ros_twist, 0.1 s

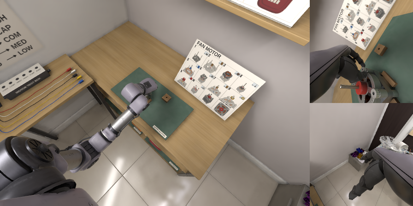R 402 -362 246, 31 13 -94, 38 -92 0, 96, tips 15 -12 123, 26 105 124, 5 106 125, -16 106 122, -40 102 103. L 515 374 105, 20 32 -92, -96 23 -13, 4, tips 15 -33 124, 22 -60 125, 5 -45 62, -12 -43 56, -28 -40 51. Base. Head 43 63. Camera 206 43 833, 33 31 -89, 68 -73 0

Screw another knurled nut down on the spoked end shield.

right_twist: {linear: {x: 0.000, y: 0.000, z: 0.000}, angular: {x: 0.00, y: 0.00, z: 0.00}}
right_gripper: {position: 0.096}
right_thumb: {thumb_x: 0.000, thumb_y: 0.000, thumb_z: 0.000}
right_index: {index_x: 0.000, index_y: 0.000, index_z: 0.000}
right_middle: {middle_x: 0.000, middle_y: 0.000, middle_z: 0.000}
right_ring: {ring_x: 0.000, ring_y: 0.000, ring_z: 0.000}
right_little: {little_x: 0.000, little_y: 0.000, little_z: 0.000}
left_twist: {linear: {x: 0.000, y: 0.000, z: 0.000}, angular: {x: -0.06, y: 0.06, z: 1.31}}
left_gripper: {position: 0.004}
left_thumb: {thumb_x: 0.000, thumb_y: 0.000, thumb_z: 0.000}
left_index: {index_x: 0.001, index_y: -0.012, index_z: -0.003}
left_middle: {middle_x: 0.000, middle_y: 0.000, middle_z: 0.000}
left_ring: {ring_x: 0.000, ring_y: 0.000, ring_z: 0.000}
left_little: {little_x: 0.000, little_y: 0.000, little_z: 0.000}
cmd_vel: {linear: {x: 0.000, y: 0.000}, angular: {z: 0.00}}
head: {pan: 0.00, tilt: 0.00}
